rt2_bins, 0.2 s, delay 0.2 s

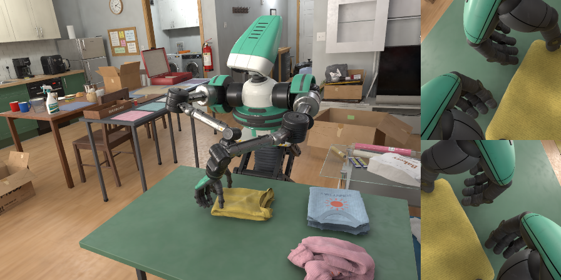R 503 -17 38, -15 16 -98, 66 -72 -22, 43, tips 15 18 125, 21 76 126, 4 76 125, -12 76 122, -27 78 109. L 611 8 36, 6 20 -98, 30 93 21, 43, tips 15 -18 125, 21 -76 126, 4 -76 125, -13 -76 121, -28 -78 109. Base. Camera 1429 481 628, -81 -47 -34, -47 88 -9

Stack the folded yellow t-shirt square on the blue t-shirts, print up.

0 128 128 122 128 128 128 141 128 128 128 128 128 128 128 128 128 128 128 128 128 128 128 127 128 123 128 128 128 141 128 128 128 128 128 128 128 128 128 128 128 128 128 128 128 128 128 128
